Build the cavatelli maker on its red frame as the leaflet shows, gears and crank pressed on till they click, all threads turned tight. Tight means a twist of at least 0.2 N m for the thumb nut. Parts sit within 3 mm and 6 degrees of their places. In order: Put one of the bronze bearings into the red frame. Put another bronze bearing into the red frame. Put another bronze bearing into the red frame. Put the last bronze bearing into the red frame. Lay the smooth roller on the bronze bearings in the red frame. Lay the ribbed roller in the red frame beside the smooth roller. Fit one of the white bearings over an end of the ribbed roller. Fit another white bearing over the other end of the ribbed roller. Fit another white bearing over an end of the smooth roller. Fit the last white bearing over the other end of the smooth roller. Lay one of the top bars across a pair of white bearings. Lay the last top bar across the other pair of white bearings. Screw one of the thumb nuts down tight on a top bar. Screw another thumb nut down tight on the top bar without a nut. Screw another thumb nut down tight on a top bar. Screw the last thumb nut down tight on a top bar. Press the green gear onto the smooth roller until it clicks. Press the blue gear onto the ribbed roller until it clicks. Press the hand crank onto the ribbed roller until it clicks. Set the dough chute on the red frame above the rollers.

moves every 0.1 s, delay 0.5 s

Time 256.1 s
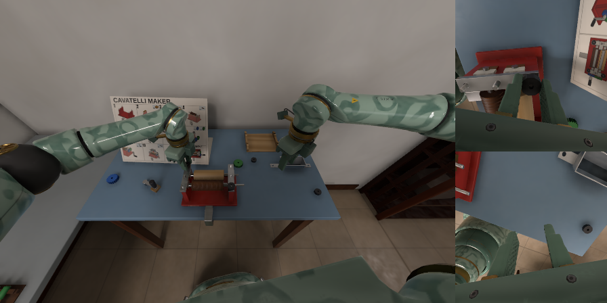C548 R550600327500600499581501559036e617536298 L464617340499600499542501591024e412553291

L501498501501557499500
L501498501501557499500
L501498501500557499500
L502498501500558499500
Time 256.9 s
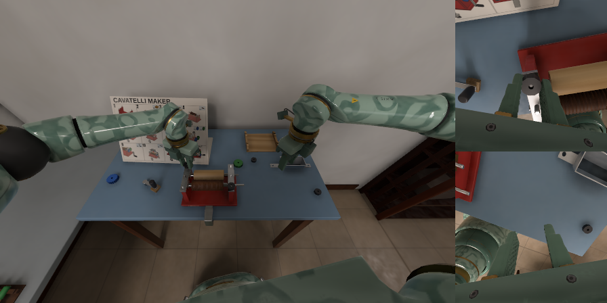C548 R550600327500600499581501559036e617536298 L464617340499600499586501448024e413544293

L502497501500557499500
L502497501500557499500
L502497501500557499500
L502497501500557499500
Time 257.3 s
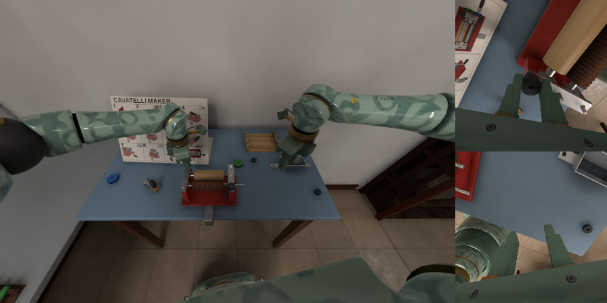C548 R550600327500600499581501559036e617536298 L464617340498600499519499402024e414540293

L502497501501557499500
L502497501501558499500
L502497501500557499500
L503497501500554499500
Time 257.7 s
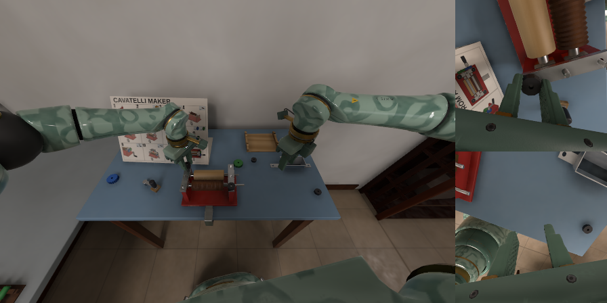C548 R550600327500600499581501559036e617536298 L464618340499600499440498420024e415538294

L503497501500536499500
L502497501500515499500
hold
hold
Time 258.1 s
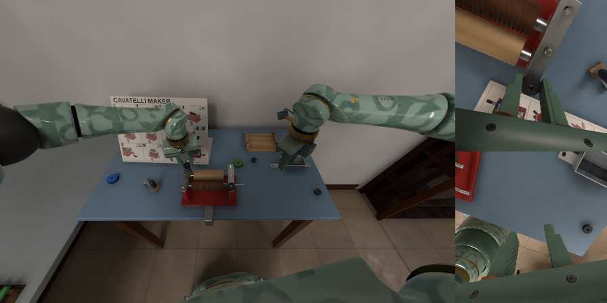C548 R550600327500600499581501559036e617536298 L464618340499600499400498492024e416535294

L500499500500500500500
hold
hold
hold
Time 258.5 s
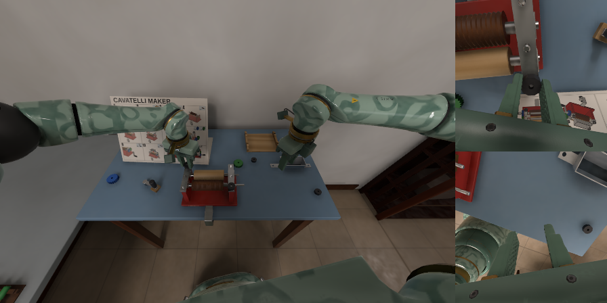C548 R550600327500600499581501559036e617536298 L464618340498600499406499534024e416534294

L500500500500500500500
hold
hold
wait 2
L501498500501476499510
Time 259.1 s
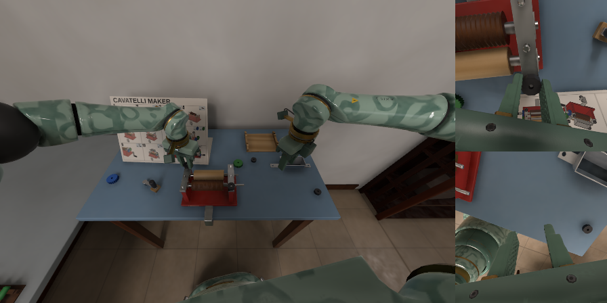C548 R550600327500600499581501559036e617536298 L464618340498600499406499534024e416534294

L502497501501452499500
L502497501500443499500
L501499500500443500500
L500500499500443500500
L500499499500443500500
L499499499500443500500
L500500499500442500500
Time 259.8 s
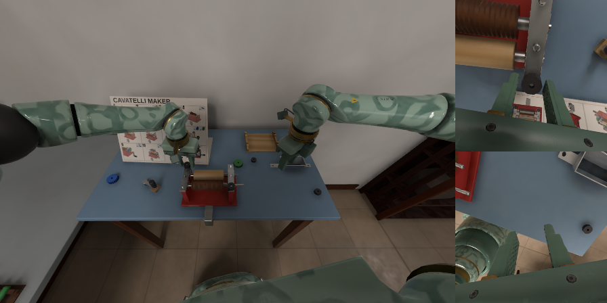C548 R550600327500600499581501559036e617536298 L464617340499600500401499512034e416534294

L500500500500443500500
L500500500500444500500
L500499499500443500500
L500500499500442500500
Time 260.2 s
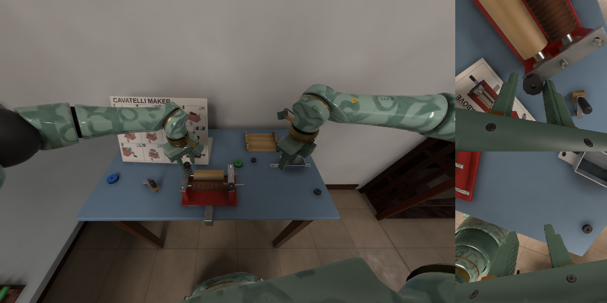C548 R550600327500600499581501559036e617536298 L464617340499600499431499427034e415536294

L499499500500443500500
L499500499500443500500
L500500499500443500500
L500500499500443500500
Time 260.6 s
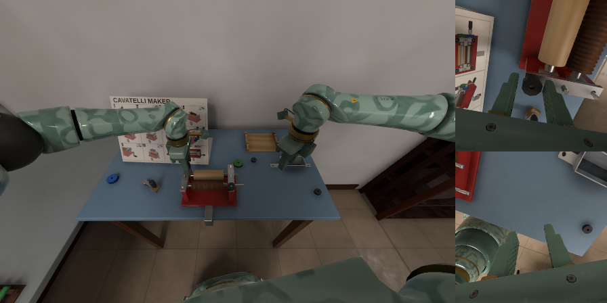C548 R550600327500600499581501559036e617536298 L464617340499600499508499400034e414539293

L500499500499443500500
L500500499499444501500e499512498
L500500499500443501500
L500500499500443501500
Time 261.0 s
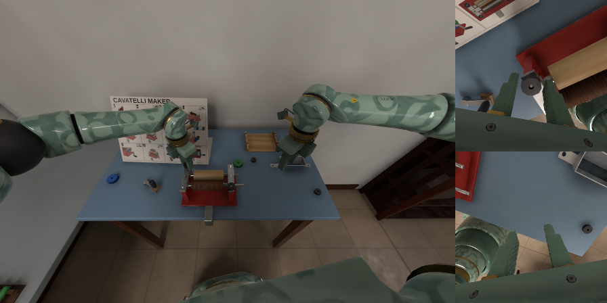C548 R550600327500600499581501559036e617536298 L464617340500600499580500440034e413541293

L499499500500443500500
L500500500500443500500
L500500499500443500500
L500500499500443501500
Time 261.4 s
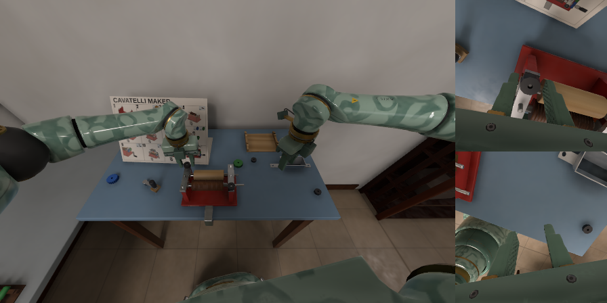C548 R550600327500600499581501559036e617536298 L464617340500600499598501519034e412545292

L500500499500443501500
L500500500500443500500
L500500499500443500500
L499500499500443500500
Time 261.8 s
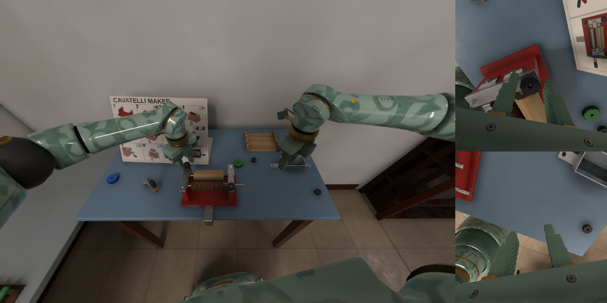C548 R550600327500600499581501559036e617536298 L464617340500600499552501586034e412550291

L500500499500445500500
L500500500500449501500e505518496
L500499500500465501500
L500500499500486500500e503510498
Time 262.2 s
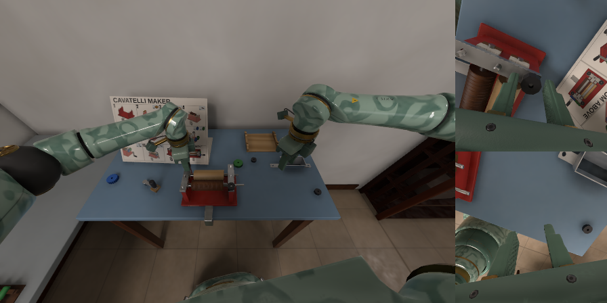C548 R550600327500600499581501559036e617536298 L464617340499600500471500596034e412554290

hold
hold
L500499500500500500466
hold
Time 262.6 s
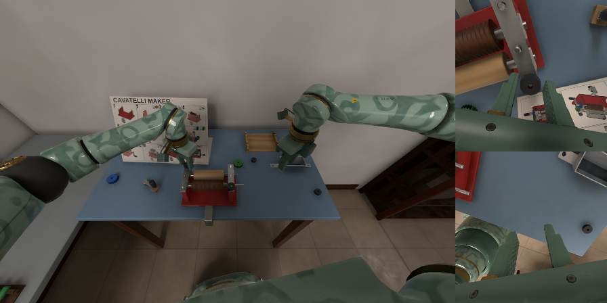C548 R550600327500600499581501559036e617536298 L464617340499600500411500545034e413560289

hold
hold
L499499500500502500500
L499499500500518500500
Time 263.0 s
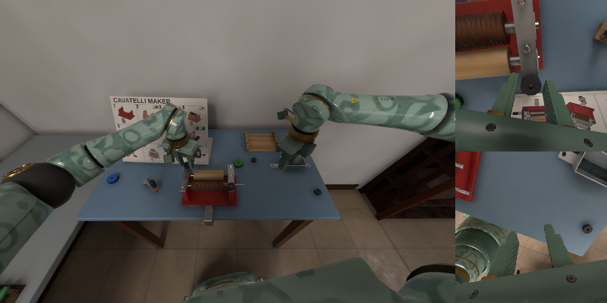C548 R550600327500600499581501559036e617536298 L464617340500600500406500534034e413563288

L500499500500539500500
L500499500500551500500
L500499500500554500500
L500499500500554499500
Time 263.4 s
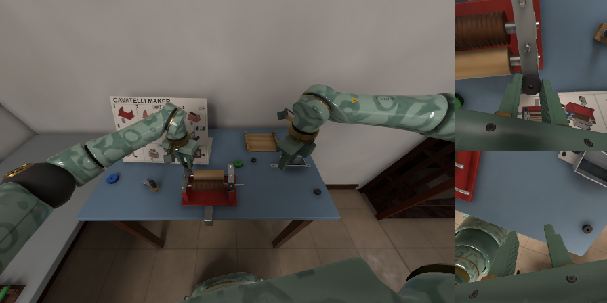C548 R550600327500600499581501559036e617536298 L464617340500600499406500534024e413563288

L500499500500555499500
L500499500500554500500
L500499500500554500500
L500498500500554500500
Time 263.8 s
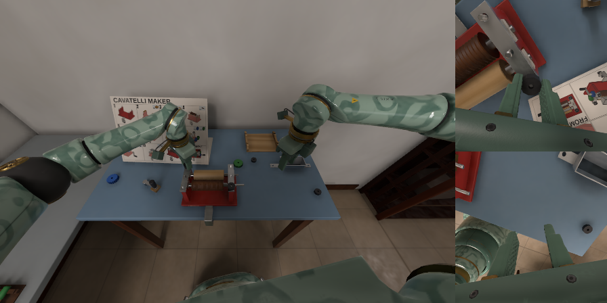C548 R550600327500600499581501559036e617536298 L464617340499600499439500579024e413560289

L500498500500554500500
L500498500501554500500
L501498500501554499500
L501498500500555499500
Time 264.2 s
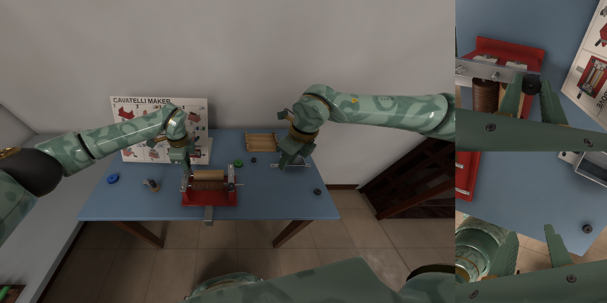C548 R550600327500600499581501559036e617537298 L464617340500600499514501599024e412555290

L501498500500555499500
L501498500501555499500
L501498500501554499500
L501498500500553499500
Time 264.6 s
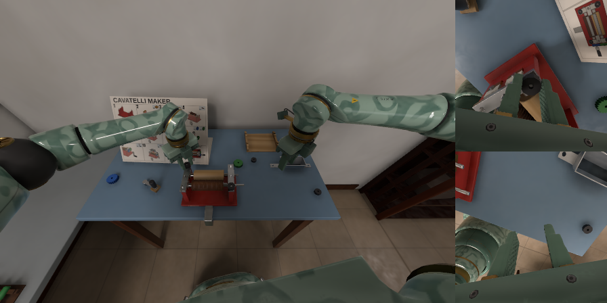C548 R550600327500600499581501559036e617536298 L464617340499600499580501560024e412550291

L501498500500554499500
L501497501500554499500
L501497501500554499500
L501497501500554499500
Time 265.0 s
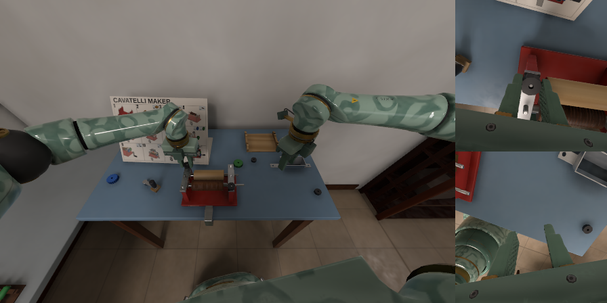C548 R550600327500600499581501559036e617536298 L464617340499600499599501484024e412546292

L501497501500555499500
L502497501500554499500
L502497501501554499500
L502497501501555499500
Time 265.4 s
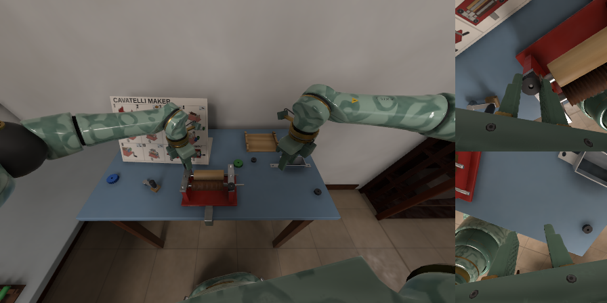C548 R550600327500600499581501559036e617536298 L464617340499600499558500419024e413542293

L502497501501555499500
L502497501501554499500
L502497501500554499500
L502497501500554499500
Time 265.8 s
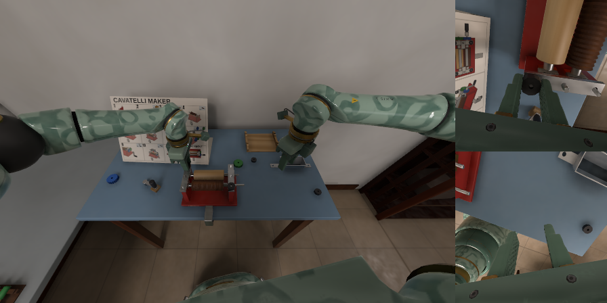C548 R550600327500600499581501559036e617536298 L464618340499600499492499400024e414539293

L502497501501553499500
L502497501501541499500
L502497501501527499500
L502497501501517499500
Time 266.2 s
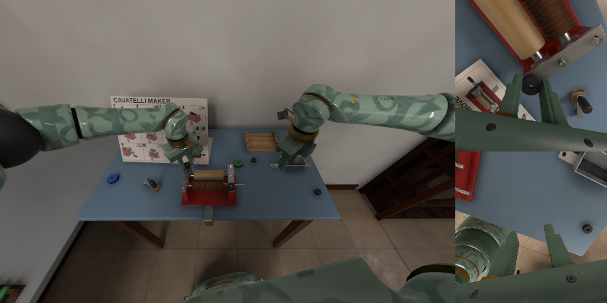C548 R550600327500600499581501559036e617536298 L464618340499600499417498444024e415537294

L502497501500515499500
L502497501500515499500
L503497501501515499500
L506497499501516499500e513477503
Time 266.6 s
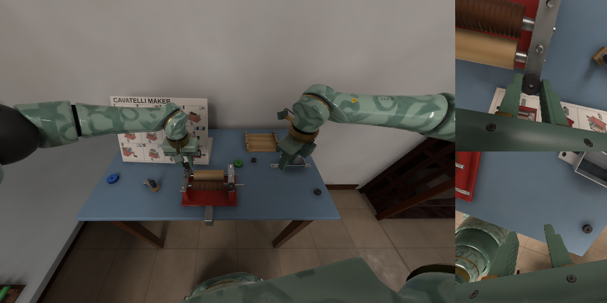C548 R550600327500600499581501559036e617536298 L464618340498600499400499507024e416535294

L504496500501512499500e521462503
L503496500e515473501
hold
L503496500501501500500
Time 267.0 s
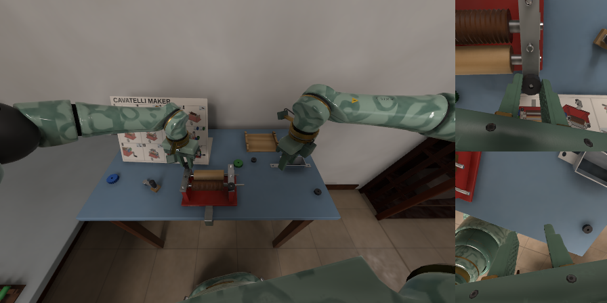C548 R550600327500600499581501559036e617536298 L464618340498600499404499529024e416534294

hold
hold
L501499499500500500500
hold
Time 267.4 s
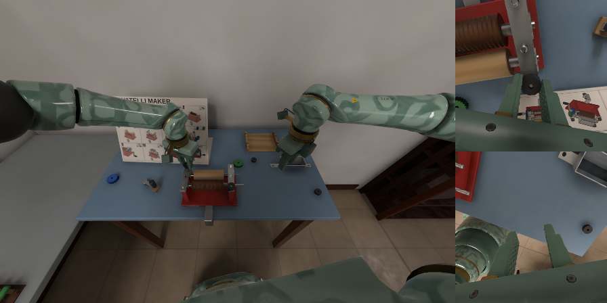C548 R550600327500600499581501559036e617537298 L463618340499600499408499540024e421525295

hold
hold
L501499499500500500512
hold
hold
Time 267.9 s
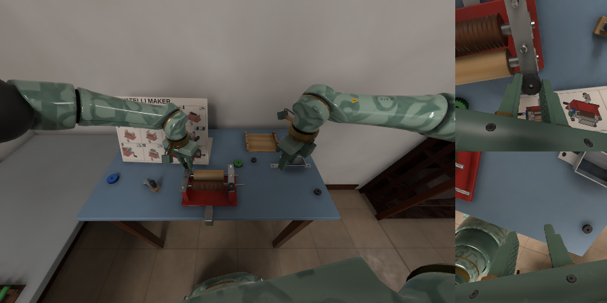C548 R550600327500600499581501559036e617537298 L463618340499600499409499540024e422525295

hold
R498502504501498500500 L500498500500498500500
R494509515501492500500 L502492501500494499500e496501499
R489516527500483500503 L503487502500484499500e494500498
R484522537500472500500 L501487501500467500500
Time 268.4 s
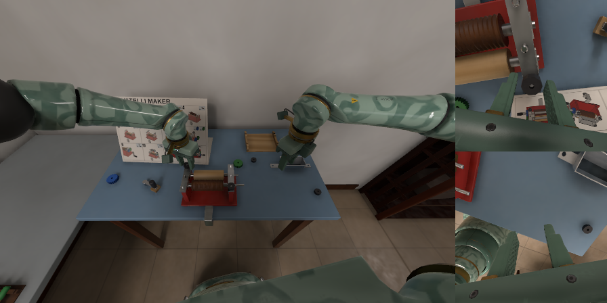C548 R550600327500600499581501559036e617537298 L463618340499600499409499540036e422525295

R481526544501462500500 L500488500500452500500
R480528546502458500500 L500489500500446500500
R480528546502458500503 L500490499499444500500
R481529545502458500500 L500492499499443500500
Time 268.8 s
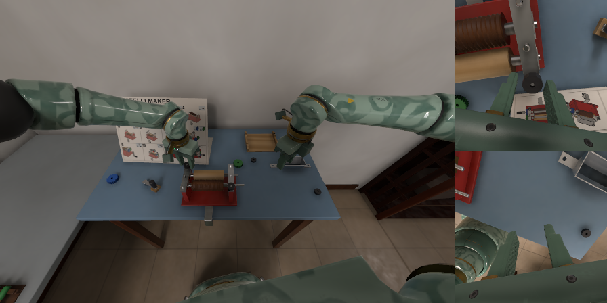C548 R549602330500600500578500563036e615537299 L464616340499600499407500537036e421525295

R482529543502460500500 L498489498500453500500
R484530537502464500500 L493481493500475500500
R488528527502473500500 L484477484500497499500
R494525514501485500500 L471482471500511499500
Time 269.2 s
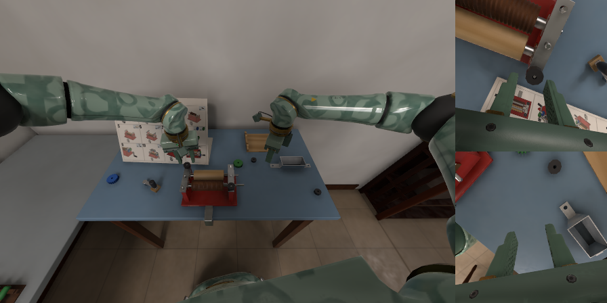C548 R542613347500600499538501592039e602540309 L464611341499600500403499476036e420523294

R498520505501494500500 L461489461500518500500
R499510501 L457494457500520500500
L457496457500519500500e452496464
L457497456500519501500e449506459
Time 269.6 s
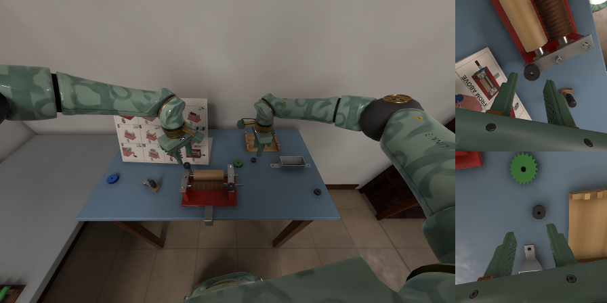C548 R534625365500600499482501598042e583546317 L463606339499600499436499423036e418519292

L457498457499519501500e452514457
L461498461499517500500e458517456
L467499467499514500500e466517459
L474499474500509501500e476516467
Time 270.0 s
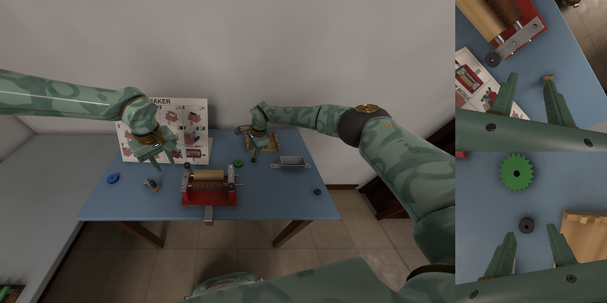C548 R533634369500600499469501595042e577551318 L448601325500600500421500438036e401511282

L482499482500505501500e484510475
L491500491e493504488
Le499504499
hold
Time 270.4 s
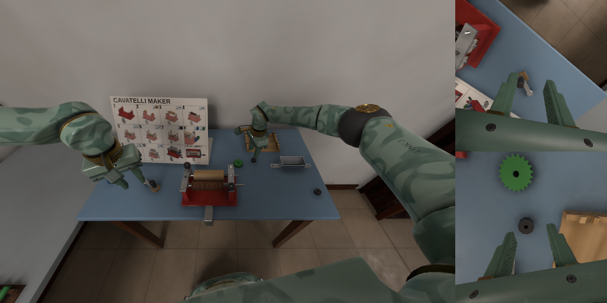C548 R533633369500600500469500595042e577551318 L431599308500600500408500460036e381516264

hold
hold
R500500500
R501501500
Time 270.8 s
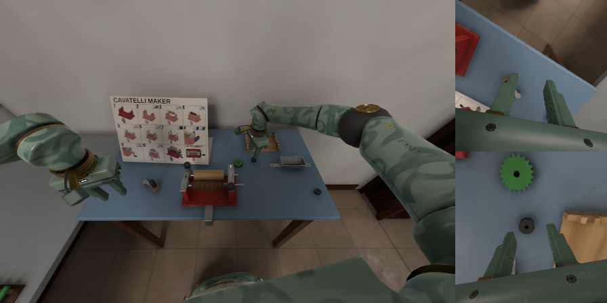C548 R533633368500600500469500595042e578551318 L423599301500600501405500469036e373520253

R501511498
R502524496500501500500
R501527496
R501520498
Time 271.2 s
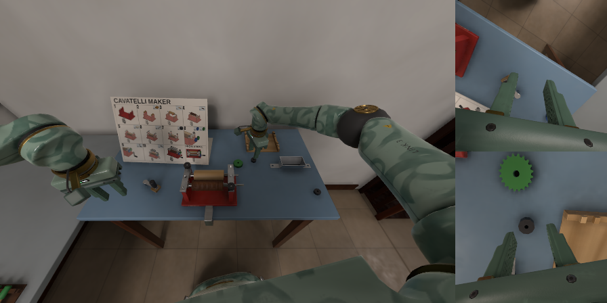C548 R533634369500600500469500595042e577552318 L423600301500600500405500469036e373521253

R501511499
R500505500500500500460
R500501500500500500460
R500500500500500500475
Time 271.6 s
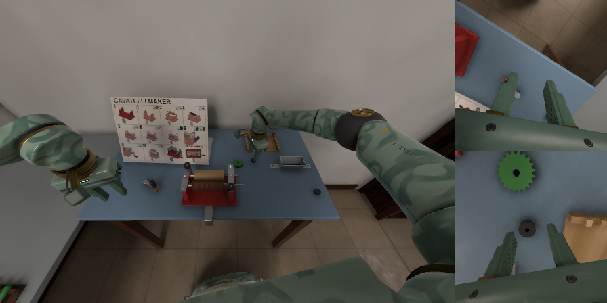C548 R533639368500600500469500595042e576555317 L423600301500600500405500469036e373521253

hold
R500499499
R498487498500498500500
R496472496500495500500
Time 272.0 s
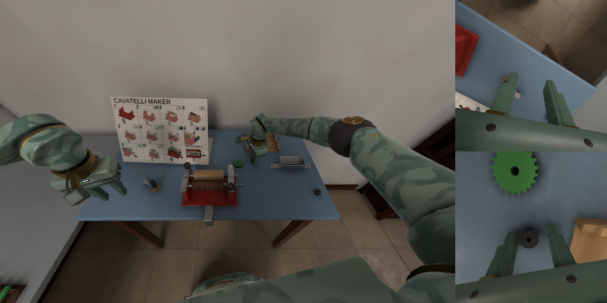C548 R533645368500600500470500595025e574558317 L423600301500600500405500469036e373521253

R488460489500482500500
R478456479500467500500
R471456473500458500500 L500499499
R468459471500455500500
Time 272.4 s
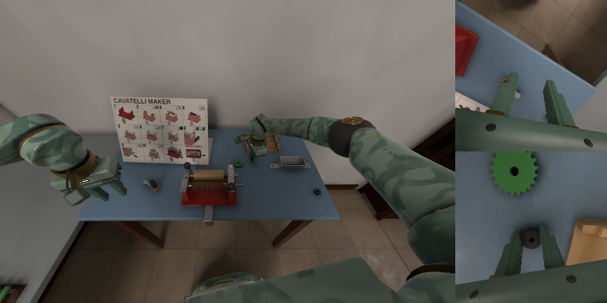C548 R533645368500600499469501595024e574558317 L423600301500600500405500469036e373521253

R466460470500454500500
R466460469500455500500
R468465470500459499500
R470471472500464499500
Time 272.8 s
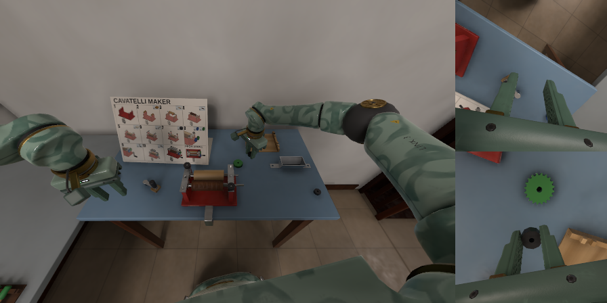C548 R527629362500600500440500580024e579549318 L423600301500600500405500469036e373521253

R478488480499475500500
R488507490499489500500
R496512496500497500500
R499506499500499501500
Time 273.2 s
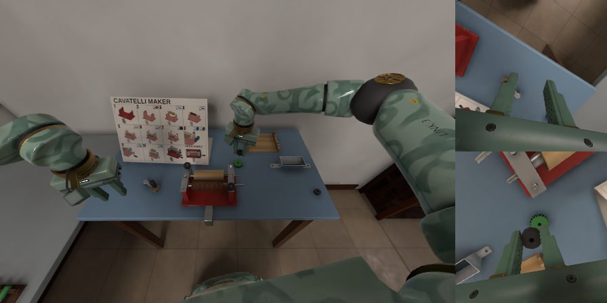C548 R513612350500600501404500527024e577536319 L423600301500600500405500469036e373521253

hold
hold
R501504493500487499500
R502509487499474498500
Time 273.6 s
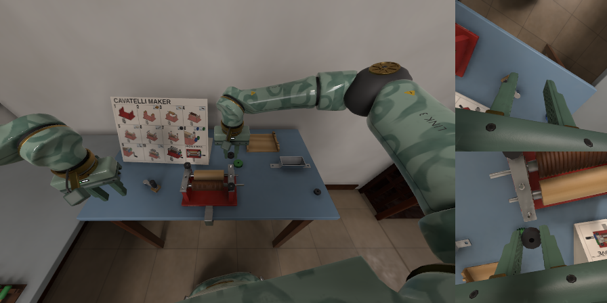C548 R505610343501600500400501498024e571532320 L423600301500600500405500469036e373521253

R501511489500470499500
R501509496500471500500
R501508499500472500500
R501506500500474500500
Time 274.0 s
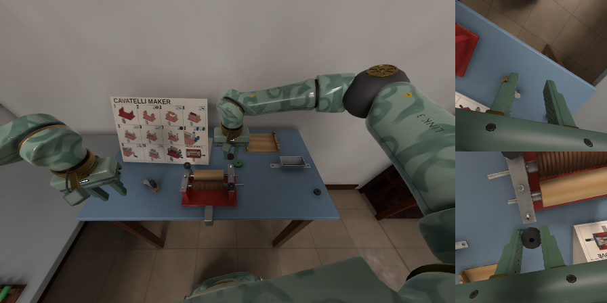C548 R505610343500600500400500495024e571533320 L423599301500600500405500469036e373521253

R500505500501484500500
R500503500
R500502500500499500500
hold
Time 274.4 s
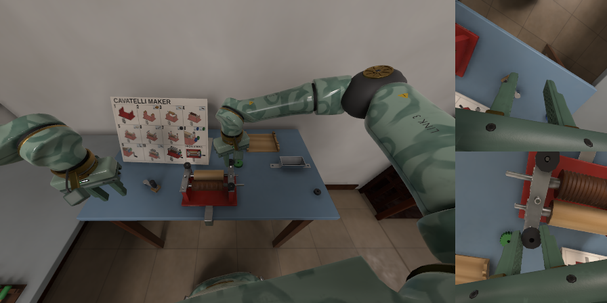C548 R506615339501600499412501453024e571533320 L423600301500600500405500469036e373521253

hold
hold
R500501500
R500503500
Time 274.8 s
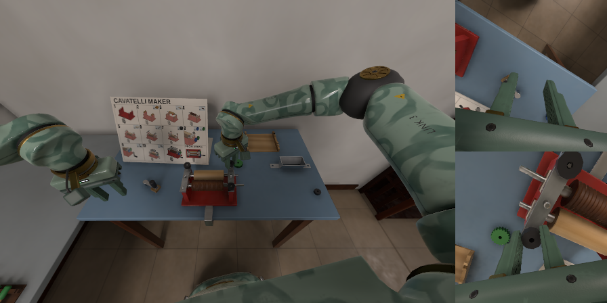C548 R506617340502600500423501437024e570534320 L423599301500600500405500469036e373521253

R500504500
R500503500501504500500
R500501500501524500500
R500501500500545499500
R500501500500555499500
R501501500501557500500
